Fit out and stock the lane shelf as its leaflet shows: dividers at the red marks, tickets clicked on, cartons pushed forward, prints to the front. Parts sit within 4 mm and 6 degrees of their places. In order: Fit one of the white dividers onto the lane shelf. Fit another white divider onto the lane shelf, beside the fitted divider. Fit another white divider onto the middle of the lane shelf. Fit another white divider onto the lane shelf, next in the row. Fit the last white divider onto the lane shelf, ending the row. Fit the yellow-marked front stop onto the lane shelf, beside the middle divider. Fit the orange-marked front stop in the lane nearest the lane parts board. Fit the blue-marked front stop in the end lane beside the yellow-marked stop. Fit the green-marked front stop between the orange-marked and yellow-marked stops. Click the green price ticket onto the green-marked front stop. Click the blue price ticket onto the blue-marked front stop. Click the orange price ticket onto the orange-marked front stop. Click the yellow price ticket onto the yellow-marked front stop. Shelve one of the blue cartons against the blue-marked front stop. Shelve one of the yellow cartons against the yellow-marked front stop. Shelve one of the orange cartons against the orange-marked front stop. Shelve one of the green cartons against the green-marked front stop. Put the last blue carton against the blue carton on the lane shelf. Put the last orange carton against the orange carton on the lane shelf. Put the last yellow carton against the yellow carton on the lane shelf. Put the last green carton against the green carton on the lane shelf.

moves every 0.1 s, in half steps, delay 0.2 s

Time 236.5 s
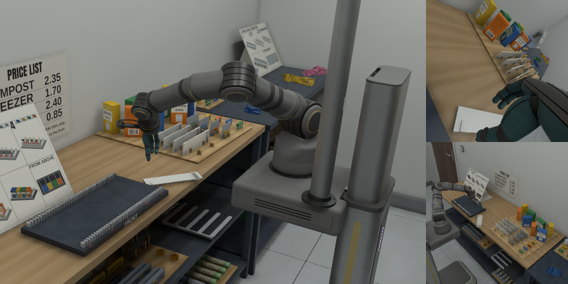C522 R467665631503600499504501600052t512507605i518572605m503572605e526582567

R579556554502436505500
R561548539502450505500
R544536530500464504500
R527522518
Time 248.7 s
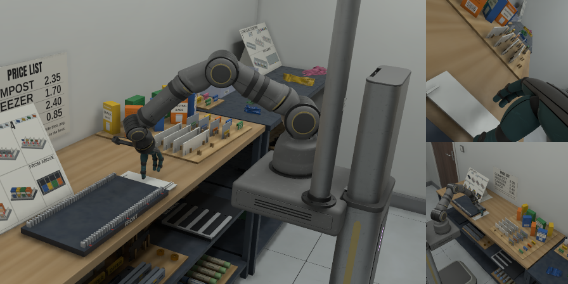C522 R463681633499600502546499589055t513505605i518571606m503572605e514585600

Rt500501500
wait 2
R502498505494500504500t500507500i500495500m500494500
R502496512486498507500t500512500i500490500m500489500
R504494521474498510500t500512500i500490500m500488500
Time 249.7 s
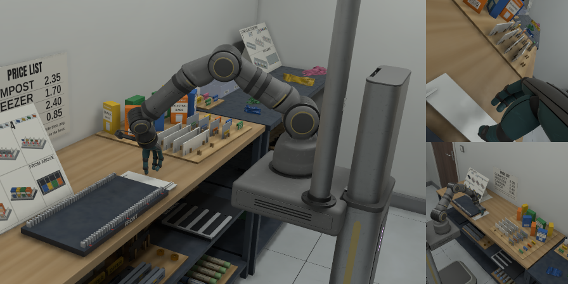C522 R463680636494599488545514588029t513518604i518561606m503559605e518580607

R504498526470500513500t500499500i500497499m500499500
Rt500505498i500494498m500497499
R503498508489500504500t500501500i500499500m500499500
Rt500504499i500498499m500498499
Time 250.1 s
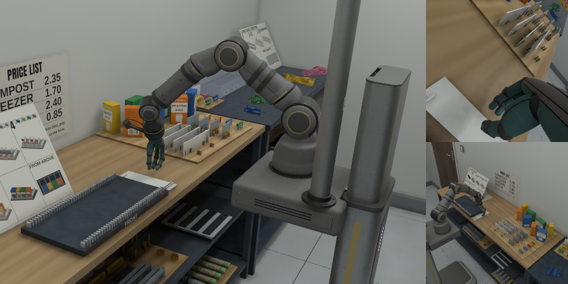C522 R464679640485594469542534584019t513523604i518553605m503555605e522577615

R501498503t500509498i500495499m500497499
Rt499500500i500502500m500500501
Rm500501501
R500502500
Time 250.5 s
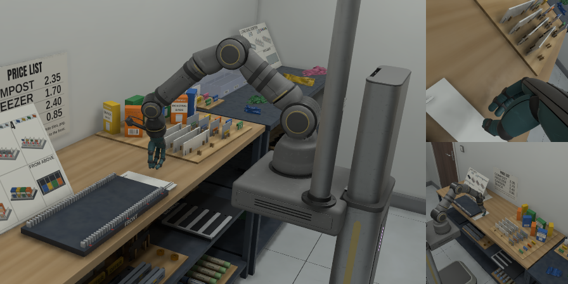C522 R464679640484593466541537583008t513530603i518549604m503552604e522577616

R500514500t500497501
R500530500
R500540500
R498544499
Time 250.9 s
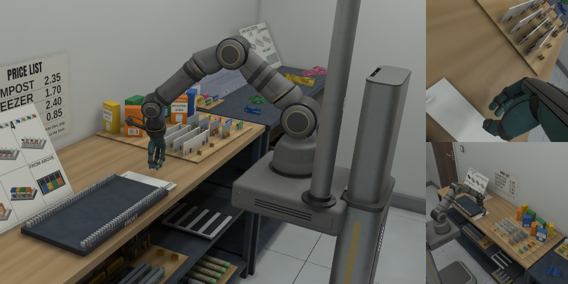C522 R464680640484593466541537583016t512525604i518553605m503554605e521578616

R500540500
R499532497
R495522491
R490510483
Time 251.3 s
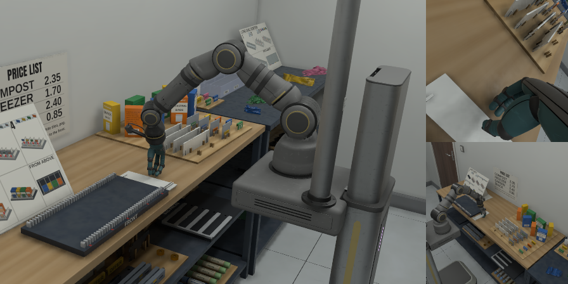C522 R464687640484593466541537583016t512525604i518554605m503554605e519582616

R488506473i500501501
R485506470500500500500
R488506473i500502501
R491506476i500503501m500502500
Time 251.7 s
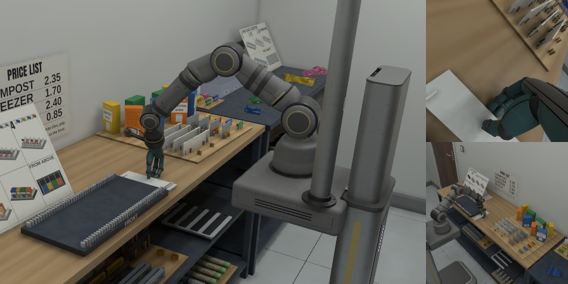C522 R462688638484593467541537583015t512525604i518552605m503553605e518582615

R493506482i500504501m500502501
R494506484
R495502487i500504501
R496498489i500504501
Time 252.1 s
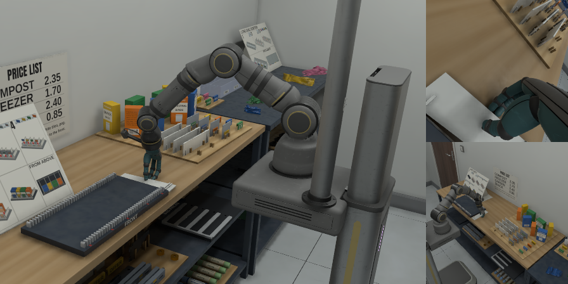C522 R461688635484593467541537583016t512525604i518552605m503553605e517583613

R497494492500500500500
R499492493503500499500
R500488496503500497500
R499484497505500498500i500500501m500499499
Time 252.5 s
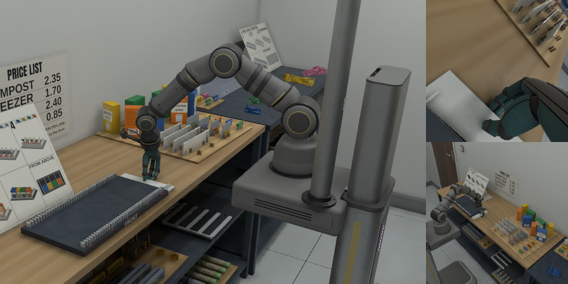C522 R460687634484593467541537583018t512525604i518555606m503555606e517583613

R499482497508500497500i500498500
R497482497509500495500
R498484495509500495500i500498499
R497486497508500497500
